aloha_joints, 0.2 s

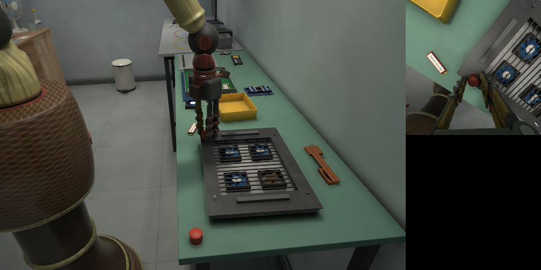R joints 26 23 37 91 0 29 140, 523 -239 59, 0 0 -100, 25 -97 0, 36. Torso joints 311. Camera 164 -875 493, 41 75 -52, 87 -49 -3
[0.454, 0.396, 0.640, 1.584, 0.001, 0.514, 2.435, 0.27, 0.311]

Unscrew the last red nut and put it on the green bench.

[0.455, 0.399, 0.641, 1.581, 0.002, 0.517, 2.860, 0.17, 0.311]
